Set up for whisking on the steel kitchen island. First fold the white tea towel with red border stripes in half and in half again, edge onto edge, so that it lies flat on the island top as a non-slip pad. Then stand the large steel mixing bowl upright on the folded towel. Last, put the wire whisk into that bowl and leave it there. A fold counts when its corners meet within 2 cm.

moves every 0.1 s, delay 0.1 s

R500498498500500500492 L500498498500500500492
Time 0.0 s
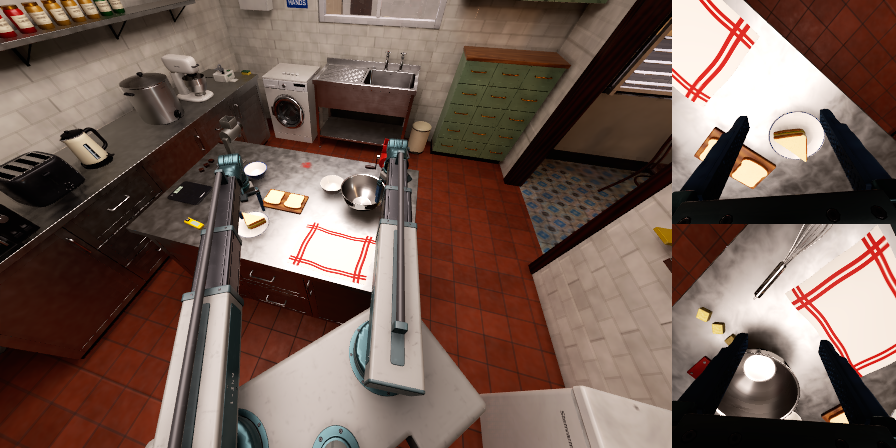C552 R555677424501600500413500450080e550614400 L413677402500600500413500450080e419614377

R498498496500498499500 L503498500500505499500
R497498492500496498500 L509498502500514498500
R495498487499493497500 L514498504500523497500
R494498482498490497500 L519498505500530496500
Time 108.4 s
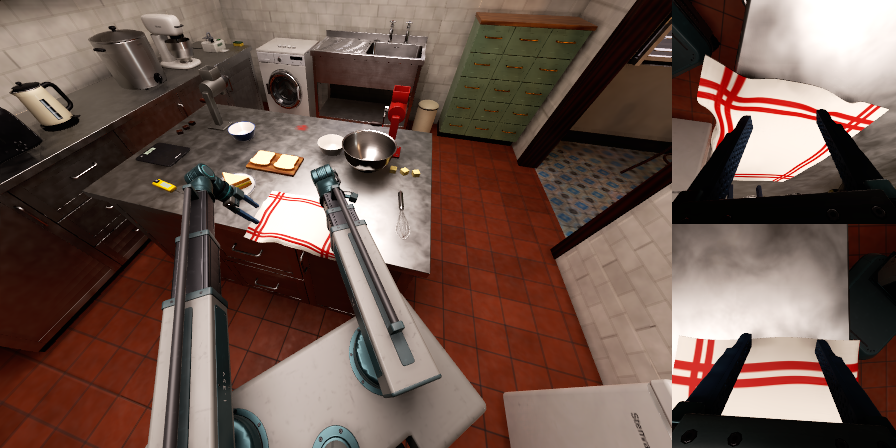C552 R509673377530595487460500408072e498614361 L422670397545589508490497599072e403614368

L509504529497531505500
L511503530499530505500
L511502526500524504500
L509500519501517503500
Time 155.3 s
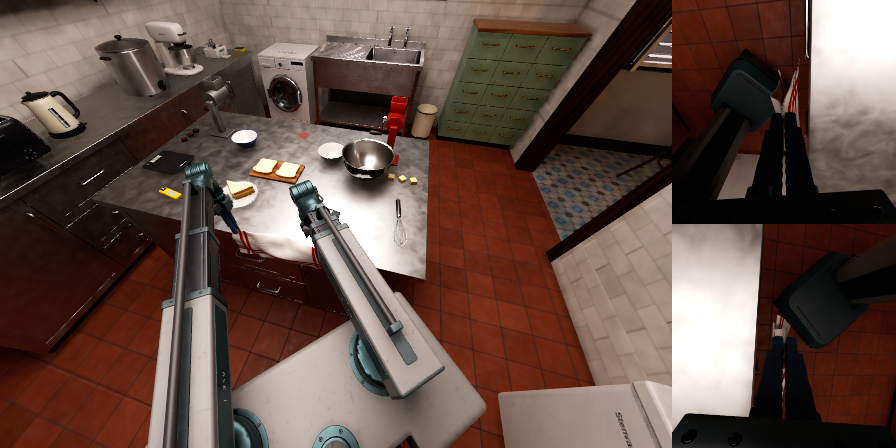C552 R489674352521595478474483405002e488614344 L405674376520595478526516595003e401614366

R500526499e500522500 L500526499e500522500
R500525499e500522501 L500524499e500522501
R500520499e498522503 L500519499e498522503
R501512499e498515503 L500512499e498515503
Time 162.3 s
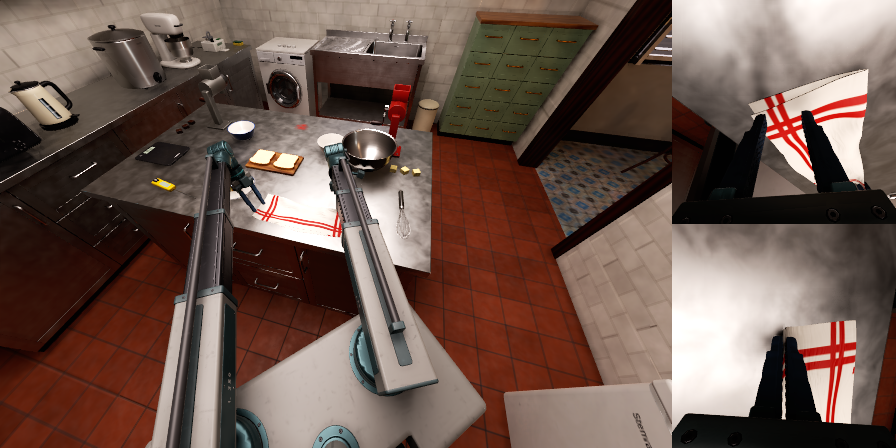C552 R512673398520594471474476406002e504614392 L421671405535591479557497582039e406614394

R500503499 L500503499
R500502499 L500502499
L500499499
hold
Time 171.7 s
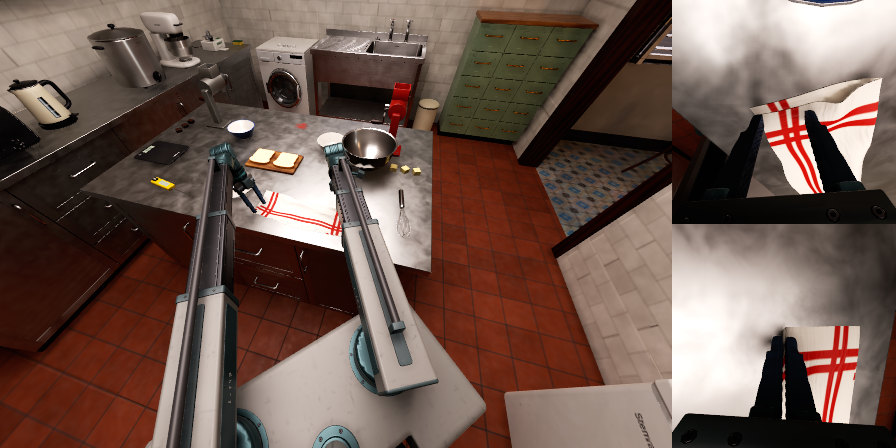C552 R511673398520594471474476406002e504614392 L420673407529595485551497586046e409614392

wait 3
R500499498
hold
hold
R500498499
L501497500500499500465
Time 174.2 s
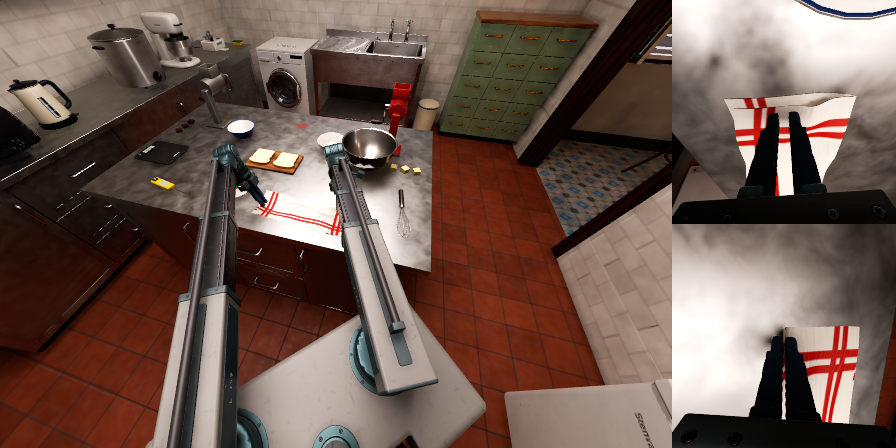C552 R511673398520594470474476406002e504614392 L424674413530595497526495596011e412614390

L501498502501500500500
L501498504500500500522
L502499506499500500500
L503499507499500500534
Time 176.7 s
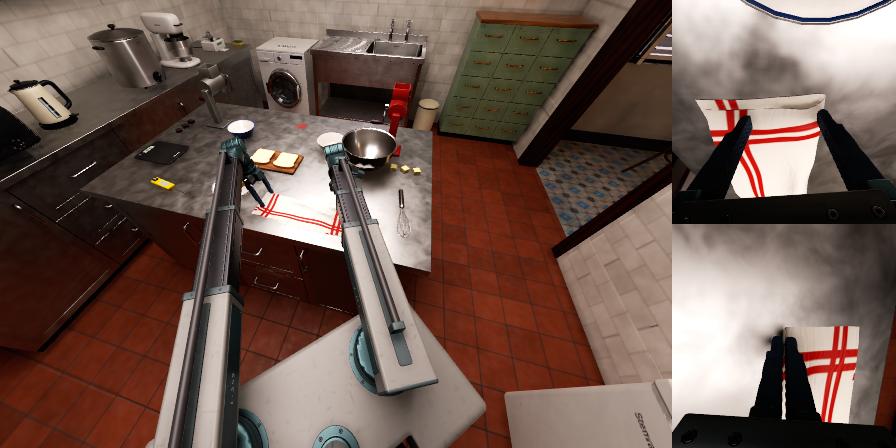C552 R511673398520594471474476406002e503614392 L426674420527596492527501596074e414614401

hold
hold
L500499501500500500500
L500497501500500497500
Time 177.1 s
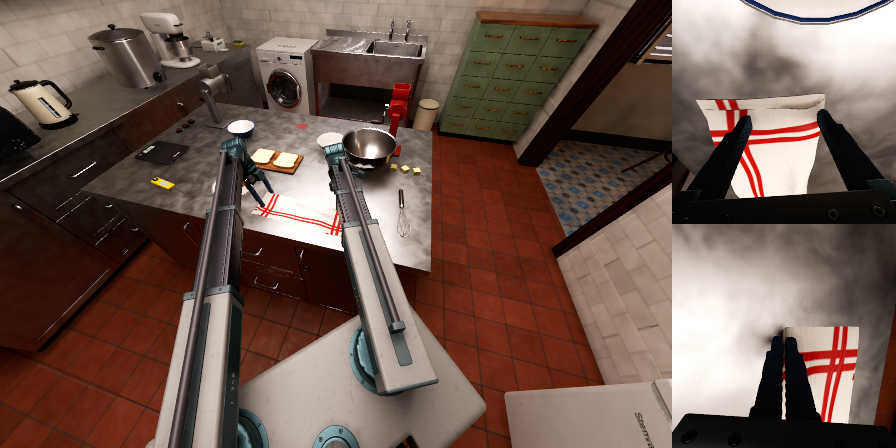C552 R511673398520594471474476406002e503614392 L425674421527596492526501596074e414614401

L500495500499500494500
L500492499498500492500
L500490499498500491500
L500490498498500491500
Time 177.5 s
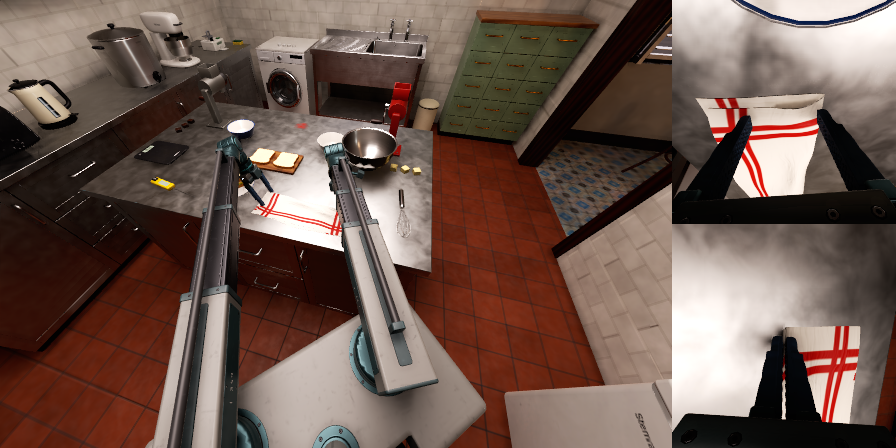C552 R511673398520593470474476406002e504614392 L426672421537592490526500596074e409614402

L500490499498500492500
L500493499
hold
hold
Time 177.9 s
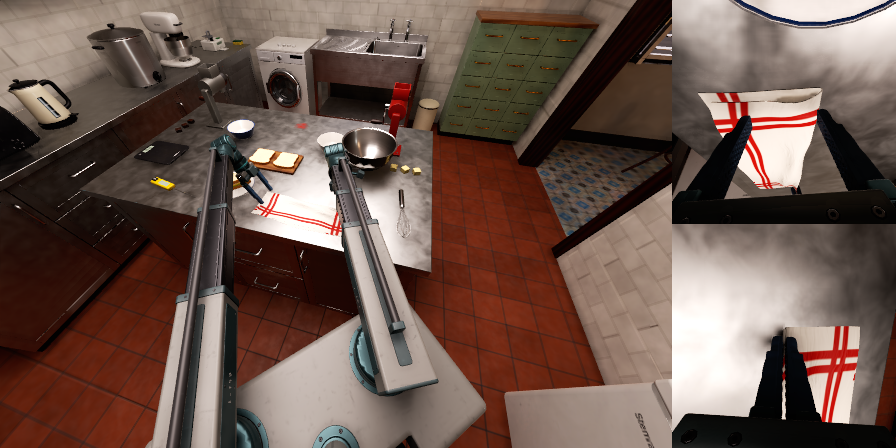C552 R511673398520594470474476406002e504614392 L426670420543589488526500596074e406614404

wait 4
R500498500500500499533
R501498501
R501498501501500499500
R501498501502499498500 L500497497500499500463
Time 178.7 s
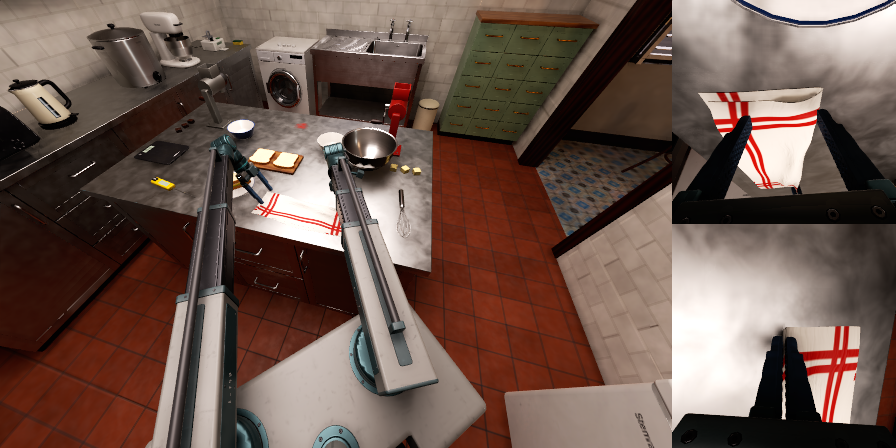C552 R512673399520593471474476406009e503614392 L426670420543589488526500596074e406614404

R500498502502499497500 L502497489500497499500
R501498503502500497500 L504497479500493499500
R502498506504500496500 L509498470501489500500
R502498508506499494500 L514498465501486500500
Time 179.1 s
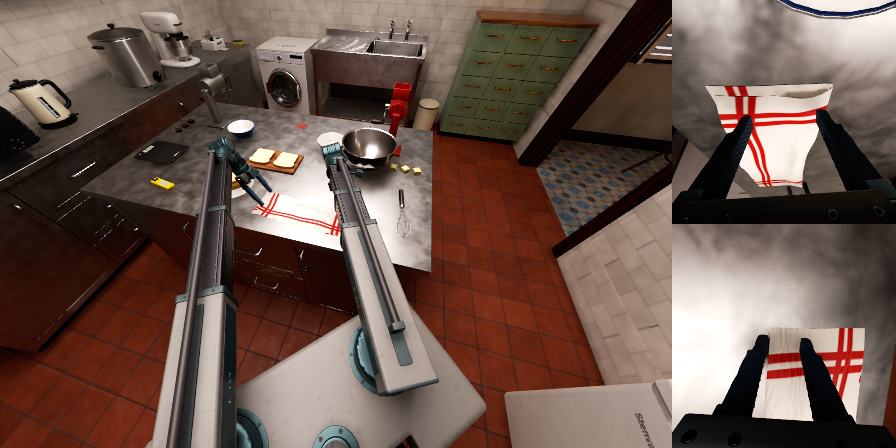C552 R512673400525593473473480406035e501614392 L427670415545589491519500598057e407614393

R503498510508499494500 L519497465501486500500
R503498511509500495500 L523498467501486500500
R503499511509500496500 L528498471501486500500
R503498511509500497500 L531498474501486500500
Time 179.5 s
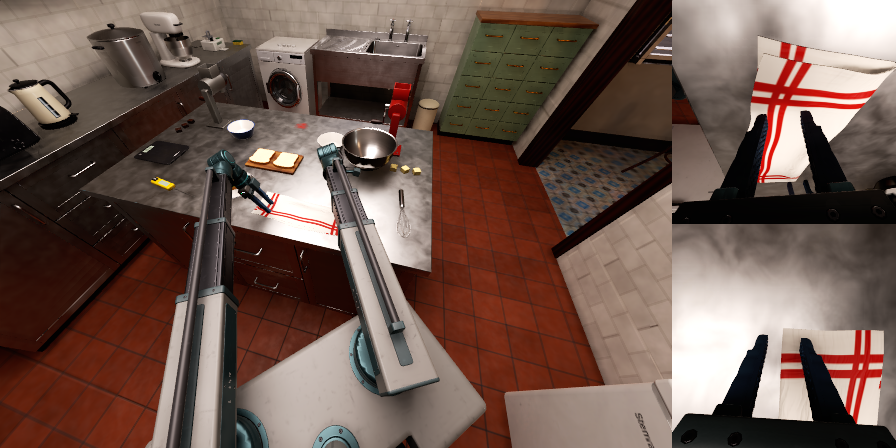C552 R513673405533593485473493404035e498614390 L436670400546589502498499600037e416614372

R503498510507500498500 L533498478500486500500
R503498509505500499500 L535498481500487500500
R503495509502500496500 L537498484501488500500
R503491508499500492500 L537498486501489500500
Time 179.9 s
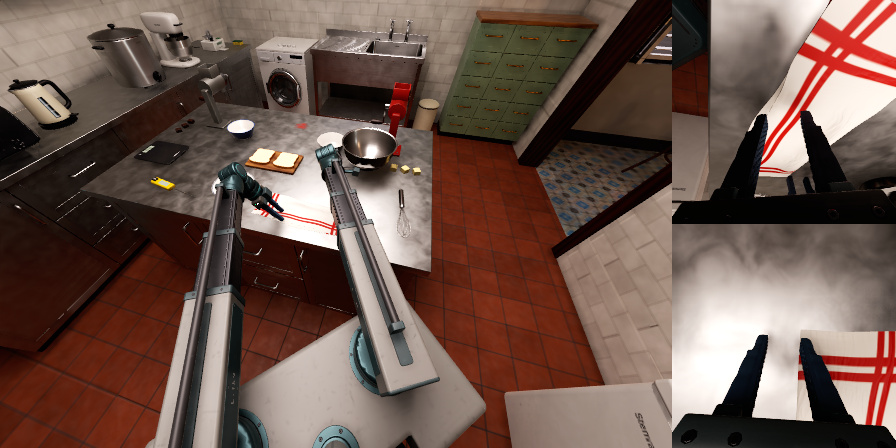C552 R515673410536593493473503404035e497614390 L450670392544589512478498597037e430614358

R501489506497500490500 L530498489500492500500
R501489504497500491500 L522498493500494500500
R501492502499500495500 L511498496
R500496499500500498500 L504498498
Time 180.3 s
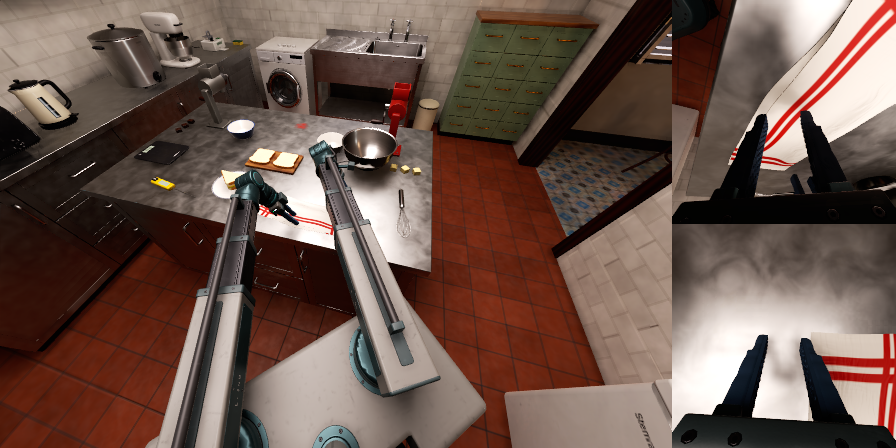C552 R515669413547587490473503404035e492614395 L462670388542589518466497594037e439614352

hold
hold
L499503500499500504500
L499506501497500507500
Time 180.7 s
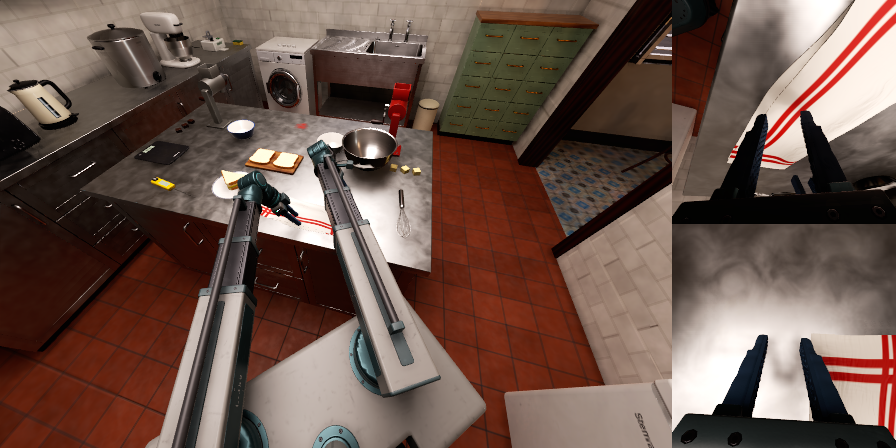C552 R515669412548587490473503404035e492614395 L463670388541589517466497594037e440614352

L501507501497500508500
L500506500497500508500
R500498499 L500504499498500508500
L500502499498500506500
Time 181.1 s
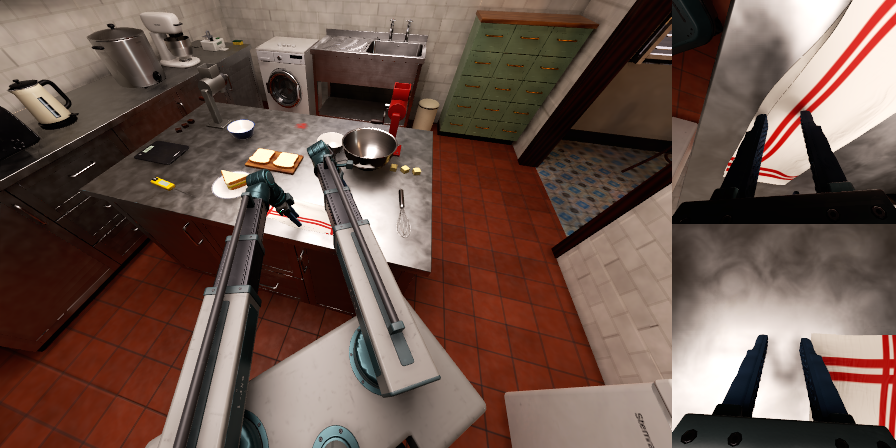C552 R515669412548587490473503404035e492614395 L462673389530594513467498594037e446614355

L500501499498500504500
L499501499499500503500
L500500499500500503500
L500500499
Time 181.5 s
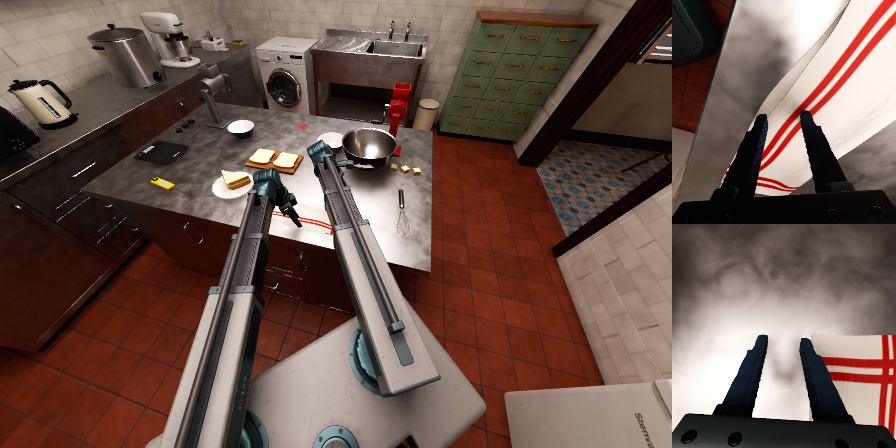C552 R515669413548587490473503404035e492614395 L462674389524596511467497594037e449614357

hold
hold
hold
L499500499500500501510
hold
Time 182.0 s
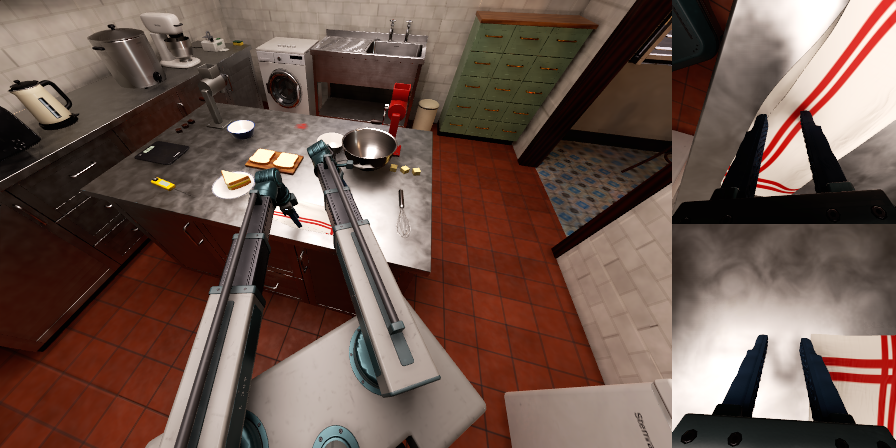C552 R515669413548587490473504404035e492614395 L462674389523597511467498594037e449614357

hold
L500500499500500500500
hold
hold
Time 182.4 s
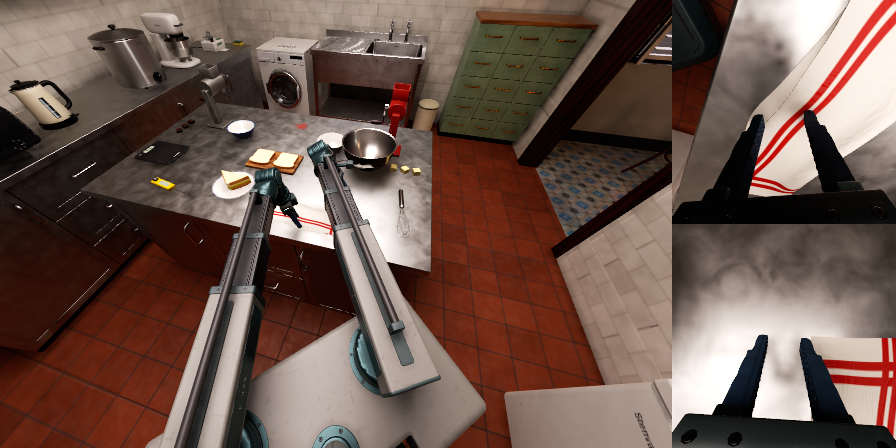C552 R515669413548587490473504404035e492614395 L462674389524597510466498594045e449614358

L500500499
L500500500
L499500501
L499500502
L499500503
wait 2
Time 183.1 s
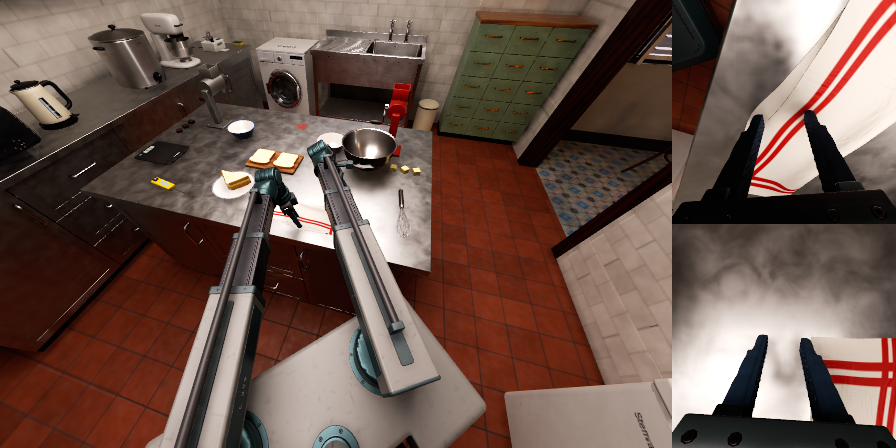C552 R515668413548587490473504404035e492614395 L462674390523597510467498594045e448614359

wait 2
L499498502502499498500
L499497502503500496500
L499495501503500494500
L500494500503500494500
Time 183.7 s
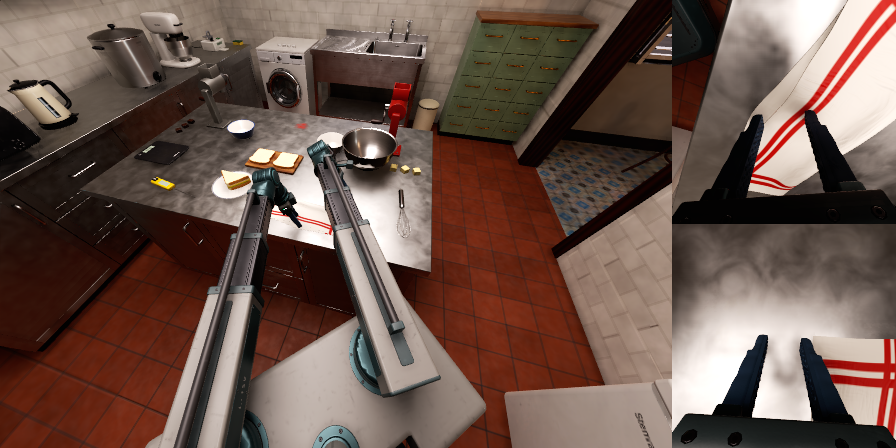C552 R515669413548587490473503404035e492614395 L462674390528595512466498594047e446614357

L500495499502500496500
hold
hold
hold
R500496499 L500496499
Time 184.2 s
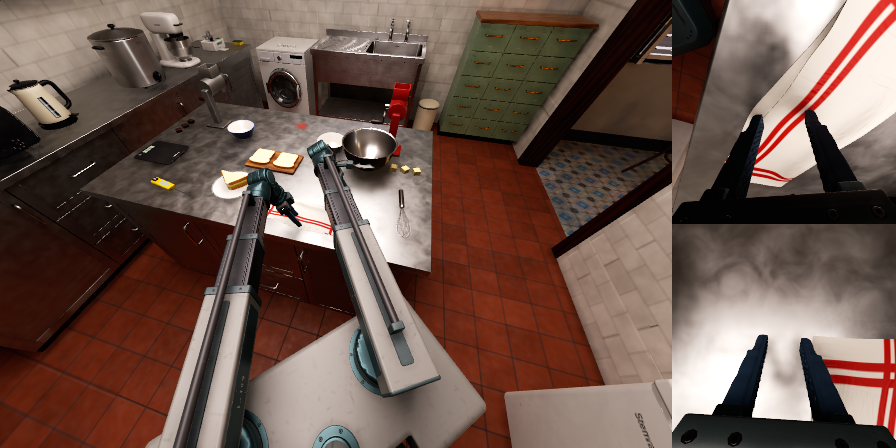C552 R515669412548587490473503404035e492614395 L462673390531594514466498594047e444614356

R500490499e500492501 L500490498e499492500
R500483499e500485501 L500483498e499485500
R500481499e500483501 L500481499e499483501
R500486499e500488501 L500486499e500488501
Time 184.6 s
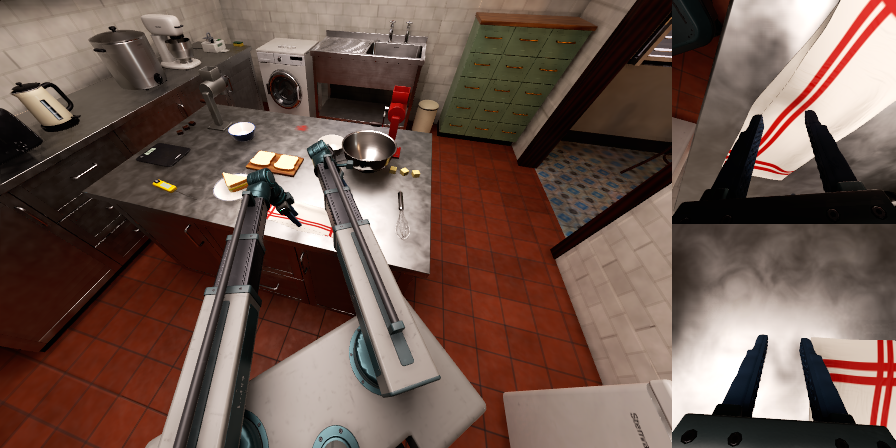C552 R516669413548587490473503404035e492615395 L462673390532594514466497594047e444615356

hold
L500498499
hold
hold
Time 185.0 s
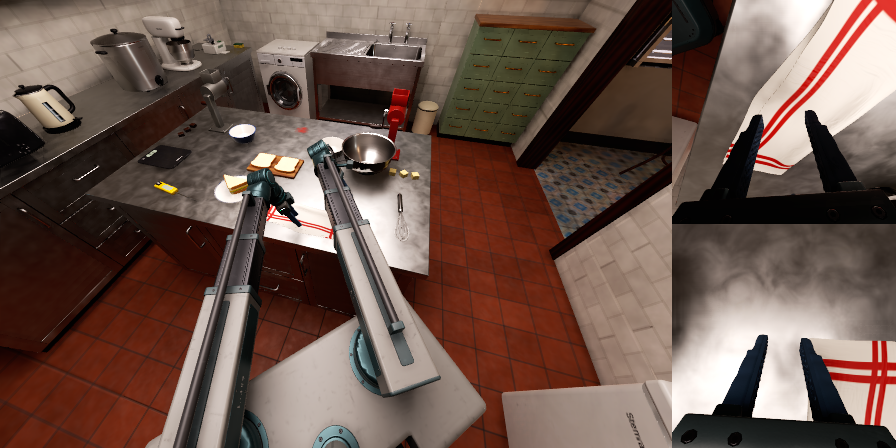C552 R516669413548587490473503404035e492614395 L462673390532594514466497594047e444614356

R492500500496495503524 L499498499500496500514
R484503502492489507500 L499499500499492501500
R477505503489484510500 L499499500499489501500
R473505503488480512500 L500499499499487501500
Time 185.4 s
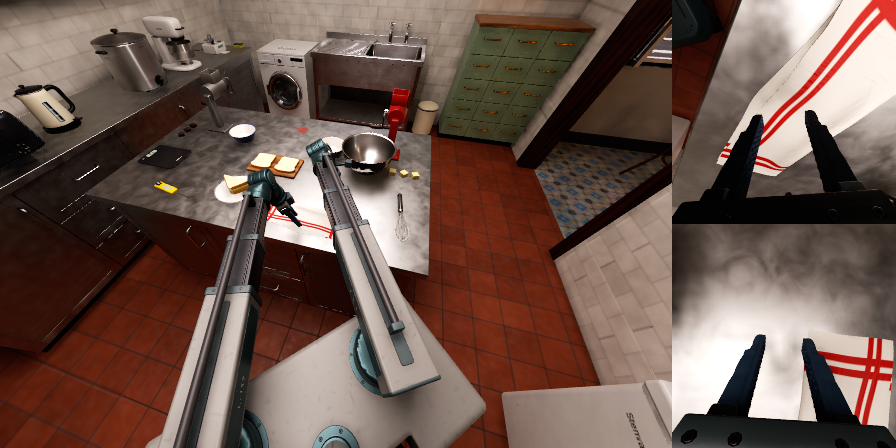C552 R510671414542590487488491401055e490614398 L462673390529594516457498590057e445614355

R471505503488478513500 L500499498499485501500
R472504503488478514500 L499499499499485501500
R472504502489478515500 L499499499499485500500
R472503501490478515500 L499499499499485500500
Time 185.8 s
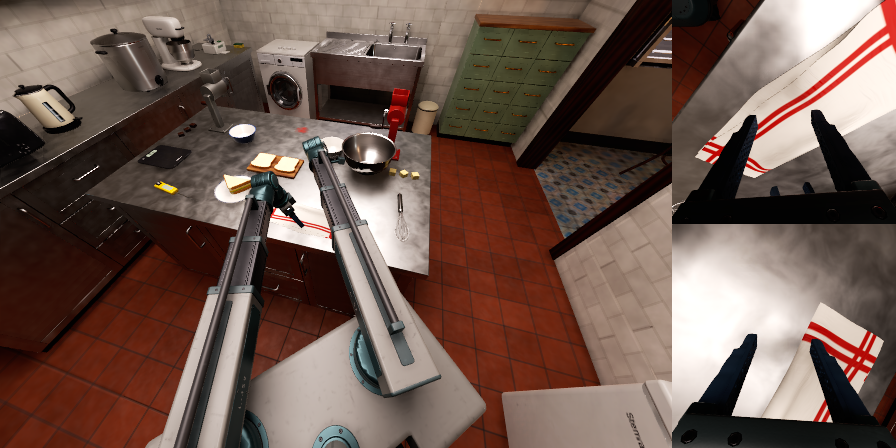C552 R497673415528594482524475406059e487614403 L462674390524595521438499578061e448614352

R472502499491478515500 L499499498499485500500
R473501499492477516500 L499498498500485500500
R473500498493477516500 L499498499500485500500
R474499497493477516500 L500498499500485500500
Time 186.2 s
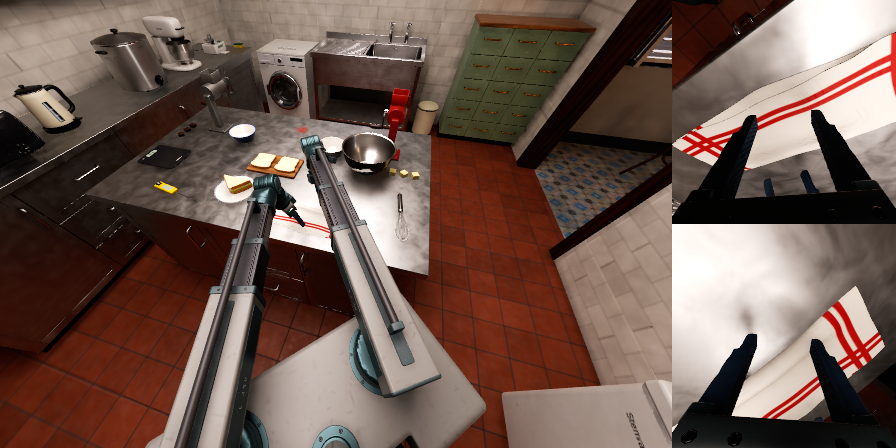C552 R486675415513596477559473424059e484614406 L461674390519595525422500562061e450614349

R474498497494477516500 L499498499501485500500
R474497496495478517500 L499498498501485500500
R475496494496478517500 L499497498501485500500
R477495494498478517500 L499497499501486499500
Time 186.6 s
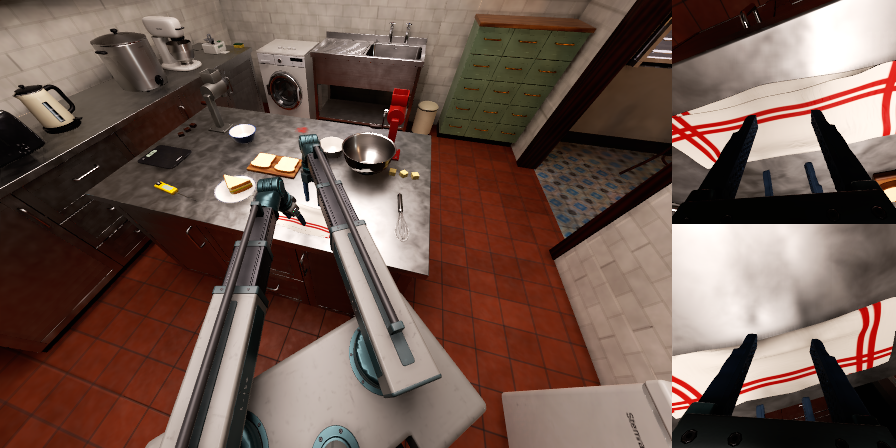C552 R473674414497595470588489455059e483614408 L461673390512595530409499540061e453614346

R481495495499482514500 L499497499501489499500
R486496496499488510500 L500498499501492499500
R493497497499494505500 L500498499500495500500
R498498498500498502500
